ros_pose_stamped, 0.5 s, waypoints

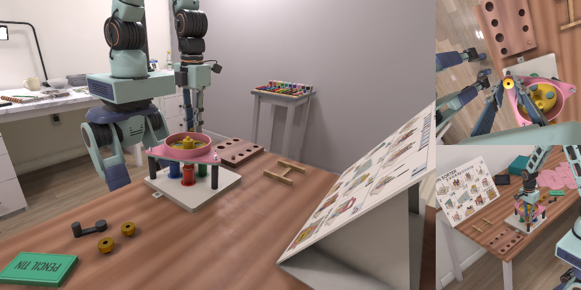R 389 -14 909, 0 1 -100, 100 -5 0, 26. Base. Camera 895 -495 1153, -59 70 -40, 76 65 2
pose: {position: {x: 0.3891, y: -0.0143, z: 0.9093}, orientation: {x: -0.724, y: -0.690, z: -0.001, w: 0.002}}
gripper: {position: 0.0260}
base: {forward: 0.0000, left: 0.0000, turn_left: 0.000}

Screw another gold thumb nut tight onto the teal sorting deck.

pose: {position: {x: 0.3892, y: -0.0144, z: 0.9114}, orientation: {x: -0.730, y: -0.684, z: -0.001, w: 0.002}}
gripper: {position: 0.0410}
